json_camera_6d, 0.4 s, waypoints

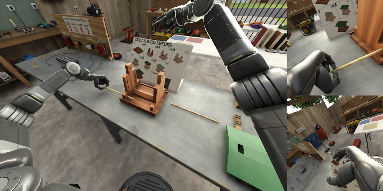R 61 -343 473, -85 14 50, 28 -69 67, 54, tips 15 12 125, 24 81 125, 6 81 125, -10 40 66, -22 39 59. L -261 -49 686, 31 77 55, -49 63 -60, 0, tips 18 -36 106, 20 -54 108, 7 -44 66, -10 -40 58, -21 -40 53. Base. Head 16 40. Camera 480, -3 -70 -71
{"right": {"position": [0.061, -0.343, 0.473], "rotation": [-0.437, -0.712, -0.549, 0.283, -0.689, 0.668], "gripper": 0.054, "thumb": [0.015, 0.012, 0.125], "index": [0.024, 0.081, 0.125], "middle": [0.006, 0.081, 0.125], "ring": [-0.010, 0.040, 0.066], "little": [-0.022, 0.039, 0.059]}, "left": {"position": [-0.261, -0.049, 0.686], "rotation": [0.814, 0.088, -0.574, -0.493, 0.626, -0.604], "gripper": 0.000, "thumb": [0.018, -0.036, 0.106], "index": [0.020, -0.054, 0.108], "middle": [0.007, -0.044, 0.066], "ring": [-0.010, -0.040, 0.058], "little": [-0.021, -0.040, 0.053]}, "base": [0.000, 0.000, 0.000], "head": [0.273, 0.695]}

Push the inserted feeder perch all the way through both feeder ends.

{"right": {"position": [0.061, -0.343, 0.473], "rotation": [-0.437, -0.712, -0.549, 0.283, -0.689, 0.668], "gripper": 0.054, "thumb": [0.015, 0.012, 0.125], "index": [0.024, 0.081, 0.125], "middle": [0.006, 0.081, 0.125], "ring": [-0.010, 0.041, 0.066], "little": [-0.021, 0.040, 0.058]}, "left": {"position": [-0.212, -0.031, 0.665], "rotation": [0.807, 0.044, -0.588, -0.478, 0.634, -0.608], "gripper": 0.000, "thumb": [0.019, -0.042, 0.103], "index": [0.020, -0.047, 0.105], "middle": [0.007, -0.045, 0.063], "ring": [-0.010, -0.041, 0.057], "little": [-0.021, -0.040, 0.052]}, "base": [0.000, 0.000, 0.000], "head": [0.273, 0.695]}
